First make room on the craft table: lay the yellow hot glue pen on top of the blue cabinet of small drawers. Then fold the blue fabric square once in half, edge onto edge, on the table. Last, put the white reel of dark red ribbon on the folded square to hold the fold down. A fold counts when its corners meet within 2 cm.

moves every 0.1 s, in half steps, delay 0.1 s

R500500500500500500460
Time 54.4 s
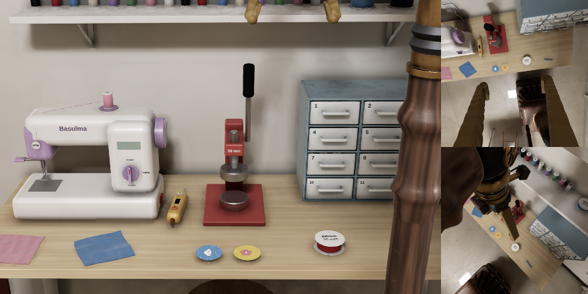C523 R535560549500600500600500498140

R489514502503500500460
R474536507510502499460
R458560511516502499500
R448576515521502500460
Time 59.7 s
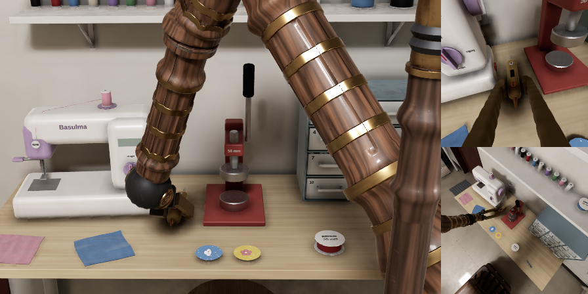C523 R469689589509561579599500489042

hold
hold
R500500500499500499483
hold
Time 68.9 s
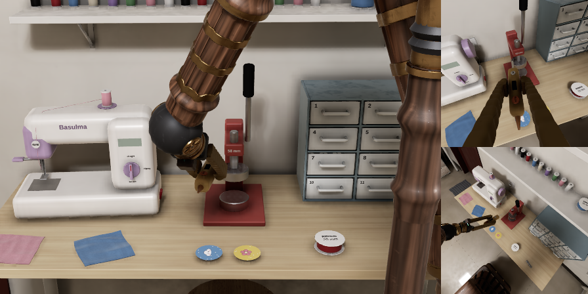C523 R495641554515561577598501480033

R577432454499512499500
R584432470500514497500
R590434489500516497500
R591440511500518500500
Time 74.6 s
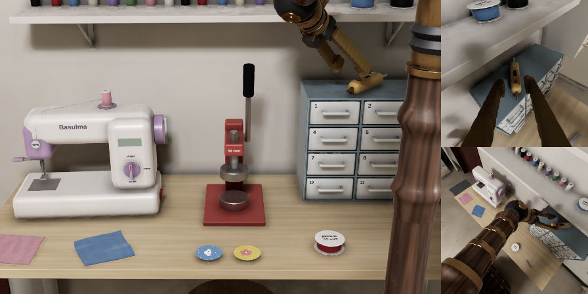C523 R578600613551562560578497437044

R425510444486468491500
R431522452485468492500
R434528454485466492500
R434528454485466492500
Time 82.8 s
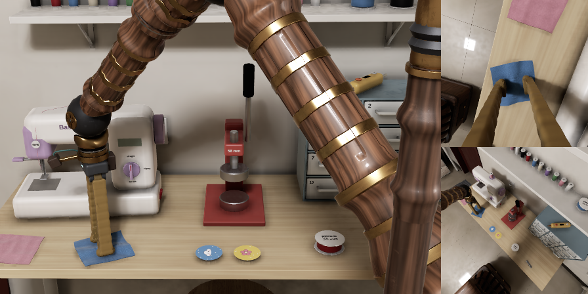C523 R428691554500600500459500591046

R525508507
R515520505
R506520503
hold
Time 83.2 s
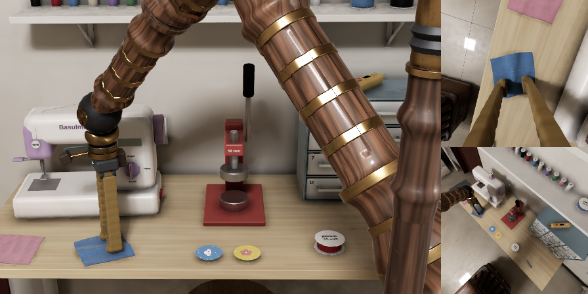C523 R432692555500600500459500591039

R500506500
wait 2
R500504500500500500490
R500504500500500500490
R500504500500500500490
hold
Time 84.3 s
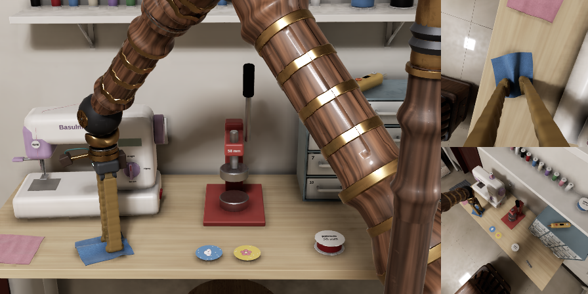C523 R432693555500600500459500591021

R500504500500500500490
R500504500500500500492
R500504500500500500494
hold
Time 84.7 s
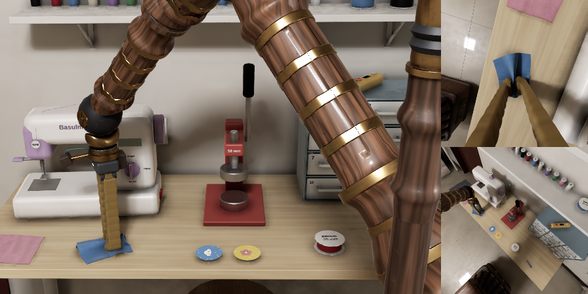C523 R432693556500600500459500591003

R500492500503500500500
R500474497508500503500
R500458497514500506500
R501456499517500506500
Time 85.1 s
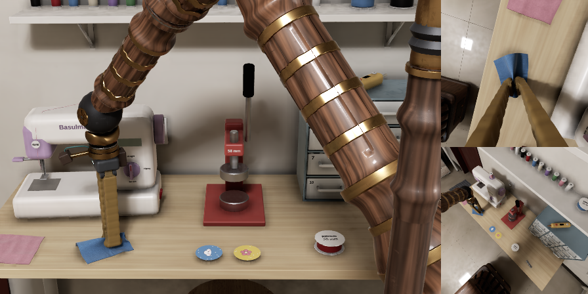C523 R433688555498600506459494591002

R499462499518500508500
R500470497519500509500
R501472499519500509500
R503474500521500508500
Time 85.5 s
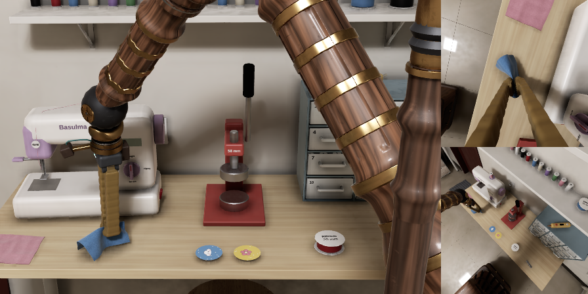C523 R433681555491598519460479589002

R501474501520500507500
R500480500517500506500
R499486499511500506500
R500494497
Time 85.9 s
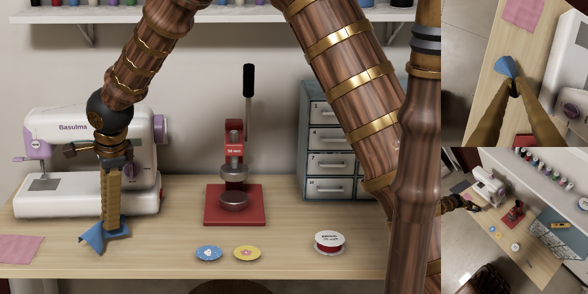C523 R433677555486594531461466586002

hold
R500498500
hold
hold
hold
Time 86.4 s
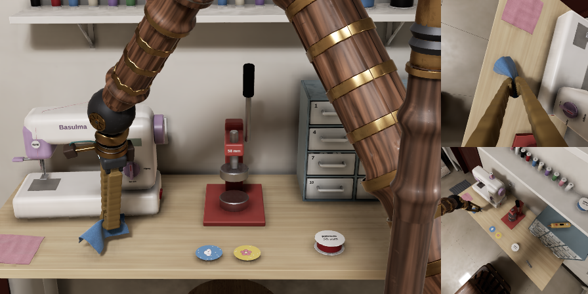C523 R433676555486594531461466586002

hold
R501504501493500495500
R500508503486500494500
R499512501482500492500
R497512500479500492500
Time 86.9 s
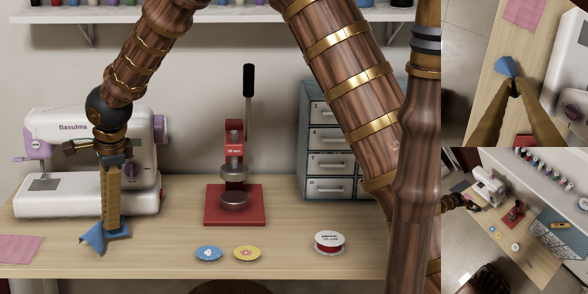C523 R433678555490597523460475588002

R500512500478500490500
R501512501479500492500
R500514500481500491500
R500514500481500491500
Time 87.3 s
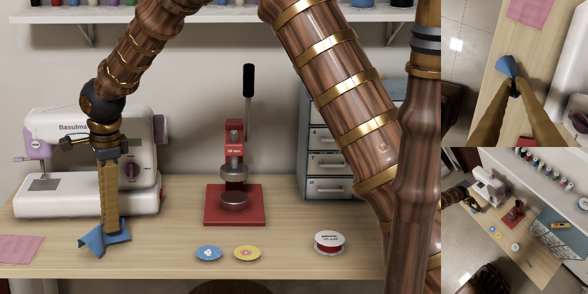C523 R432681555496600508459491591002

R499524501485500492500
R500532500492500497500
R500536500496500498500
R500532500
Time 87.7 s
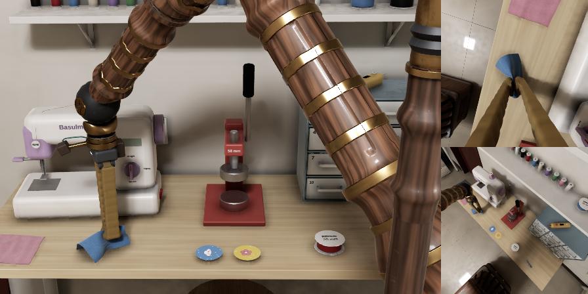C523 R432687555500600500459500591002

R500534500
R500530500
R500516500
R500504500
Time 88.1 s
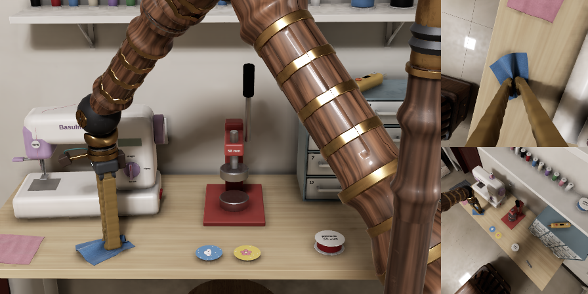C523 R432692555500600500459500591002

hold
hold
R500502500500500500533
hold
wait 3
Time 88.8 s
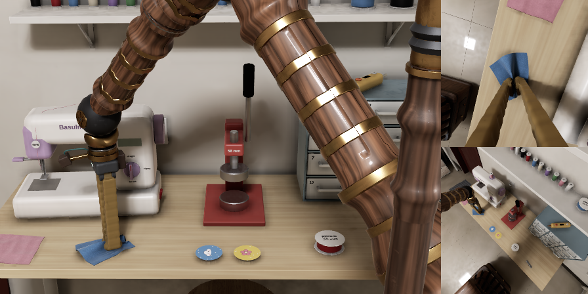C523 R432693555500600500459500591005

hold
hold
hold
hold
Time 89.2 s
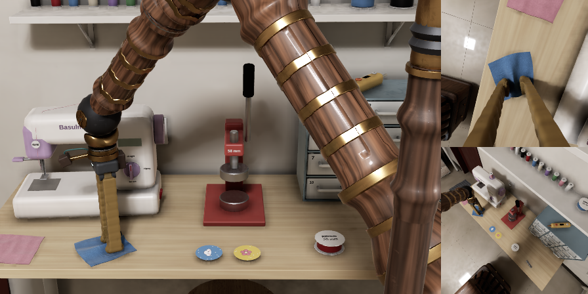C523 R432693555500600500459500591035

hold
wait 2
R496484498
R487470495
R475474490
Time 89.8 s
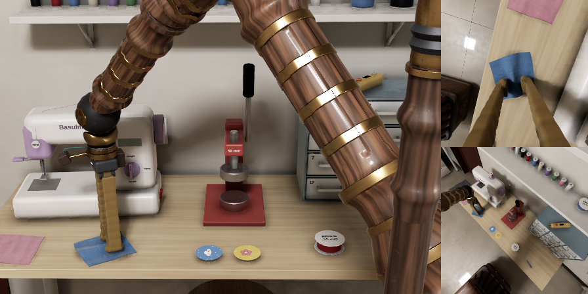C523 R431689555500600500459500591035

R470490484
R478498488
hold
hold
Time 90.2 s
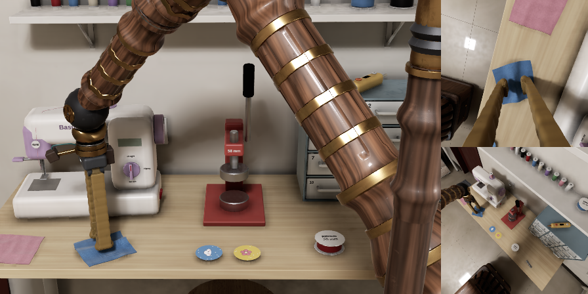C523 R427688553501600500459500591035

hold
R500498500500500500514
hold
hold
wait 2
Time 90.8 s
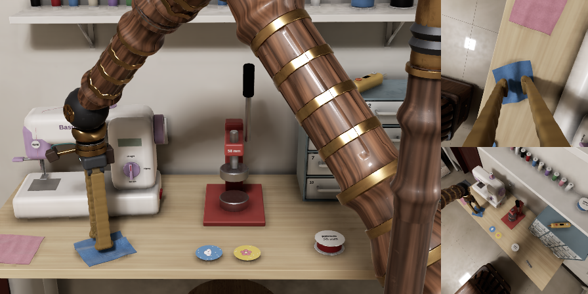C523 R427688553501600500459500591043

hold
hold
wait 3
R507508502500492500500
R511518503500486500500
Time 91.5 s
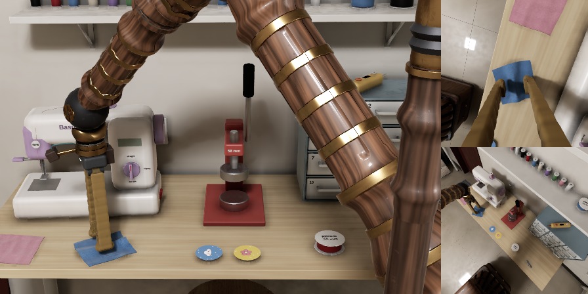C523 R427689553501600500457500590049

R507524502500490500500
R503522500500496500500
R501514499
hold
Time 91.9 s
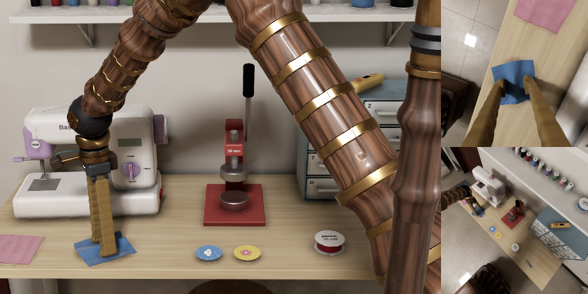C523 R428693553500600500452500588050

hold
R501506499500500500490
R501504499500500500490
R500504500500500500490
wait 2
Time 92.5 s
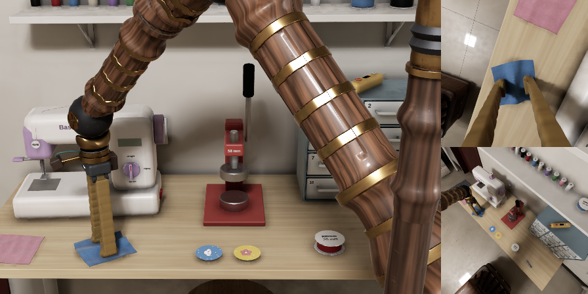C523 R428693553500600500452500588046

R501504499500500500490
R501504499500500500490
R500504500500500500490
R500504500500500500490
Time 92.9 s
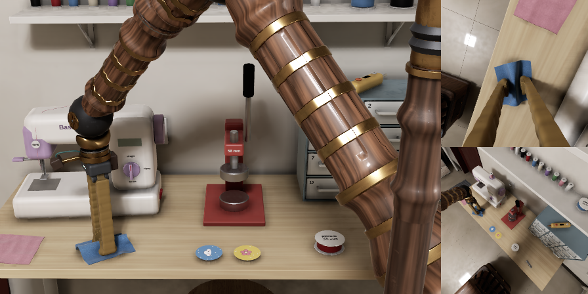C523 R428693553500600500452500588027

R501504499500500500490
R501504499500500500490
R500504500500500500491
R500504500500500500493
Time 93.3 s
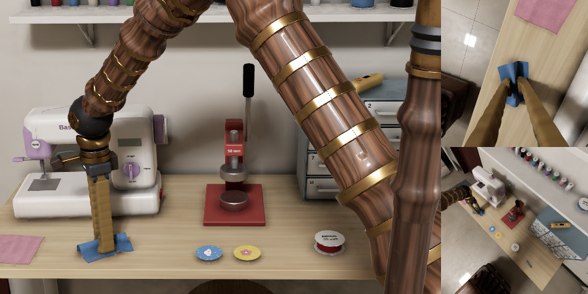C523 R428693553500600500452500588008

hold
R501504499500500500495
hold
hold
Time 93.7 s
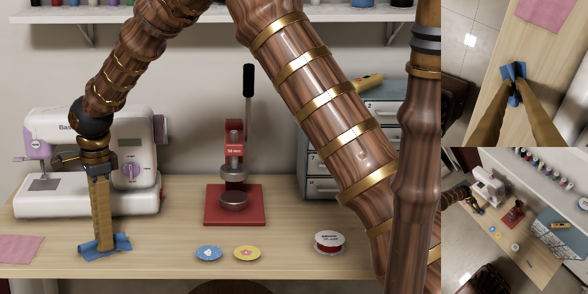C523 R428693553500600500452500588002

hold
hold
hold
R500478500504500502500
R500456500511500506500
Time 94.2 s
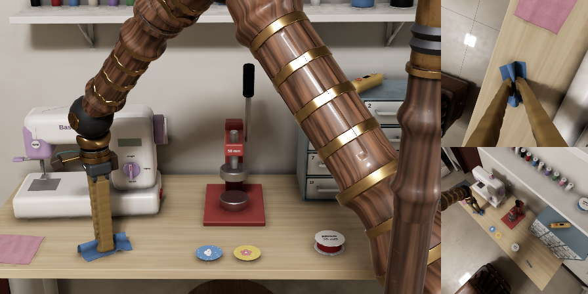C523 R428692553500600501452500588002

R500450503518500511500
R498460504525500512500
R497466506528502513500
R497470506529502514500
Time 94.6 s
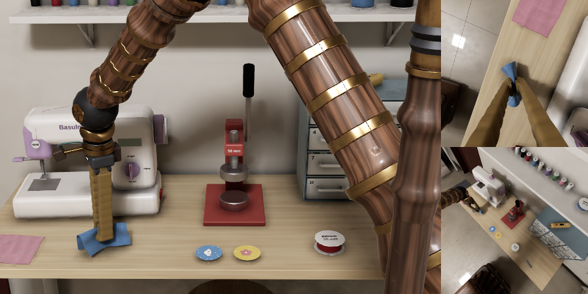C523 R428683554492599515453483586002

R497478506528500515500
R498482504526500514500
R501492501522500512500
R501498499517500509500
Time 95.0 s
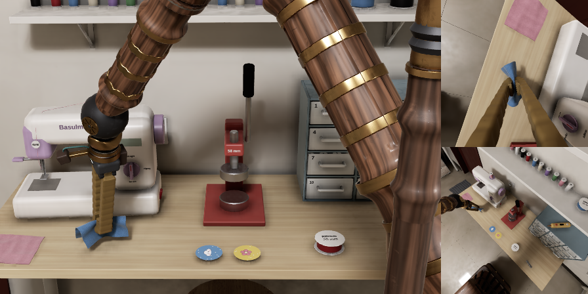C523 R428679555482592534456461581002

R501502499515500508500
R500502500514500506500
R500500500513500505500
R501500499510500505500
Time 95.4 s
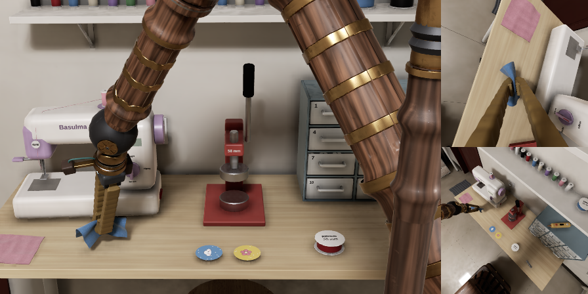C523 R428679555477587544458451576002

R499498499510500505500
R501502499510500505500
R503500500510500505500
R500500500508500506500
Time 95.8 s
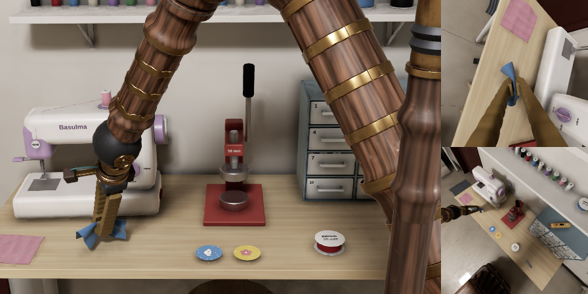C523 R428680554474583550460444573002

R501500499510500505500
R500500500511500506500
R500500500512500508500
R500502500512500508500
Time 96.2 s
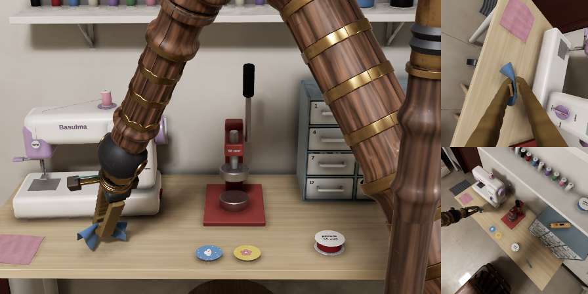C523 R428680554470578555463437568002

R499500499514500506500
R499500499515500508500
R499500499515500508500
R499500499
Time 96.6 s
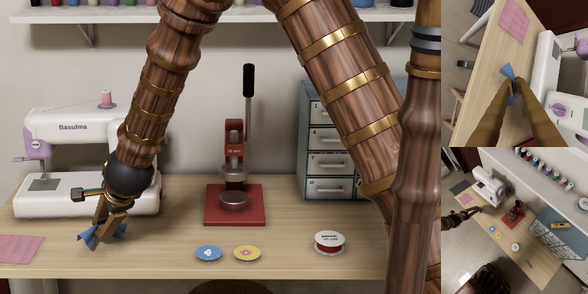C523 R428680554466570563466429562002

hold
hold
hold
hold
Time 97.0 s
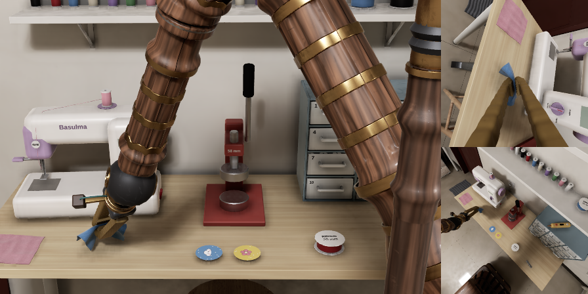C523 R428680554465568564467427560002

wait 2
R501502499
hold
R500500500
hold
R501506499
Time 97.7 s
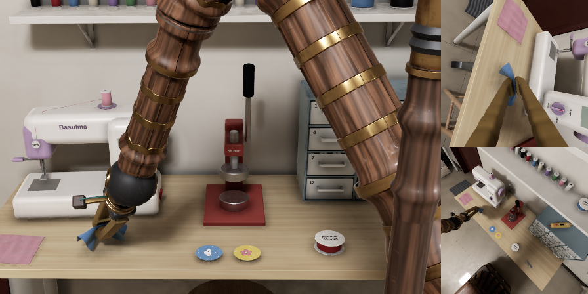C523 R428680554465568564467427560002

R506520492
R508528485
R511528479
R512524475
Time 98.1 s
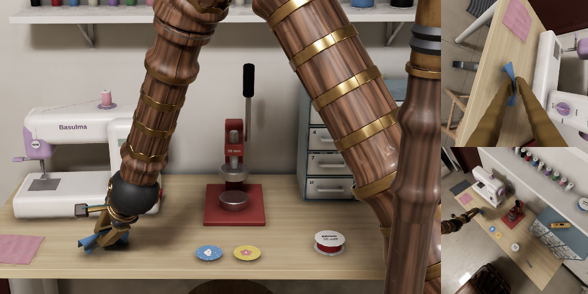C523 R430686551465568564467427560002

R514522474
R511516479
hold
hold
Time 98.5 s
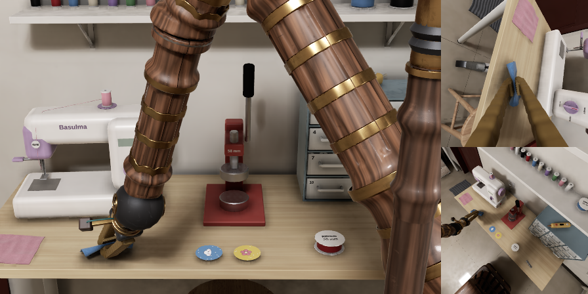C523 R432689547465568565467427560002

hold
hold
R500500500500500500518
hold
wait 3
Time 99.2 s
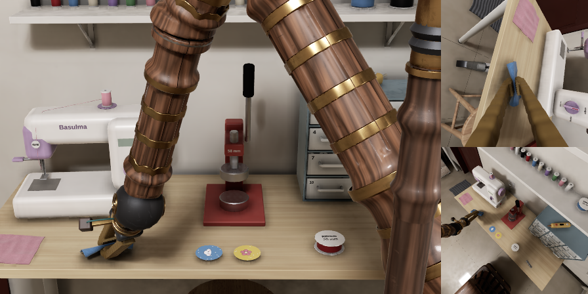C523 R432689547465568564467427560004

hold
hold
hold
hold
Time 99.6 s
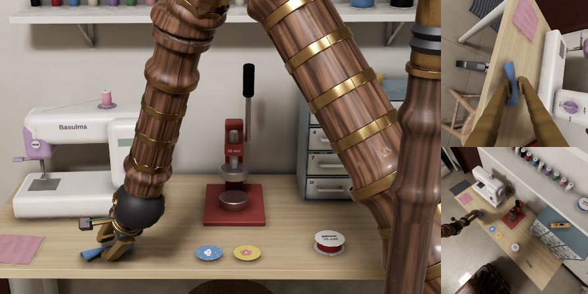C523 R432689547465568564467427560019

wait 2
R511484479492500497500
R522464461485500492500
R525454459483500491500
R522458461483500491500
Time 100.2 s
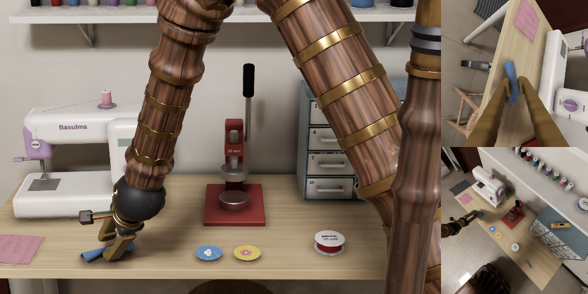C523 R435684542468573560465432565020

R514470471488500492500
R503486486
R500498497
hold
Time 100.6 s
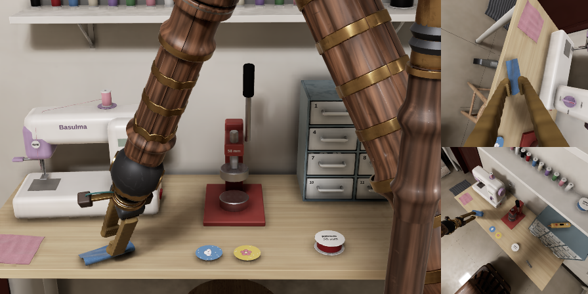C523 R437679537471578555462438569020

R501500501499500501540
R518496502496500498540
R544490506493500495540
R562486509492500497540
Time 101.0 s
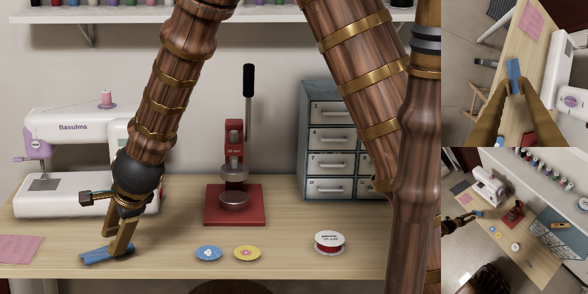C523 R440678537471580553462440570020

R568486509490500495540
R569486507490500492540
R563488507492500494540
R552490507493500495540
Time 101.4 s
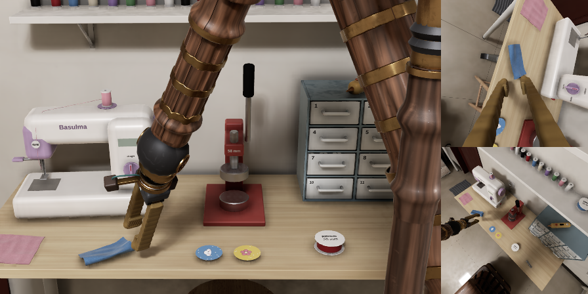C523 R454675539474584547460446574042

R542492505493500495540
R539494505493502495540
R539494505493502495536
R542492505
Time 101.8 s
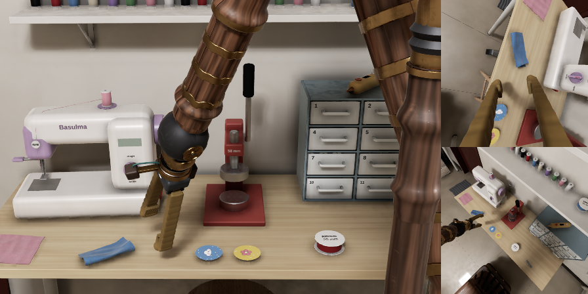C523 R463673541476587543459451577077

R541492503496500496500
R542492505493500495500
R545494505493500495500
R545492505493500495500
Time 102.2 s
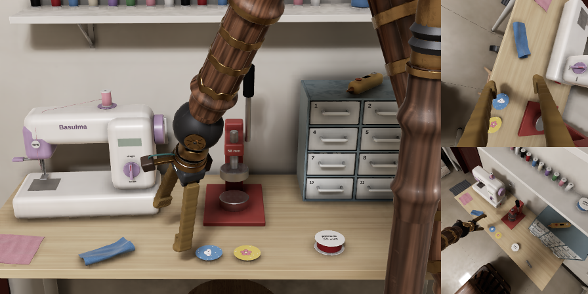C523 R473672542478589539458455579100

R546490506493500495500
R563488507492500494500
R582488509488500492500
R593488510485500492500
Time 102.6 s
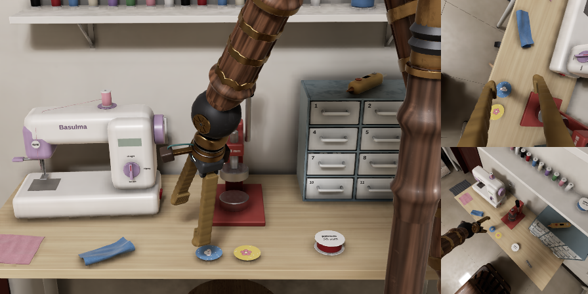C523 R485670543481592534456461581100

R601488513485500489500
R608488515485500489500
R611492515485500489500
R611498512485502489500
